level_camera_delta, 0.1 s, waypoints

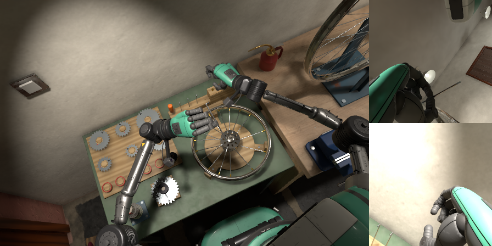R 0 928 577, -45 85 27, -48 -49 73, 11, tips 18 29 107, 17 66 108, 6 44 74, -9 40 66, -21 39 59. L 16 716 309, 95 6 29, -19 88 43, 0, tips 18 -39 106, 19 -52 108, 7 -44 65, -10 -42 58, -22 -41 52. Base. Camera 1181, -10 91 39, 99 11 0

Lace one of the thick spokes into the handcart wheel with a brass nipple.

R505577530469541473501t500499500i500500500m500501499l500500500 L499501499500501500500t501497499i501503498m500500500r500500501l501501500 B501500500
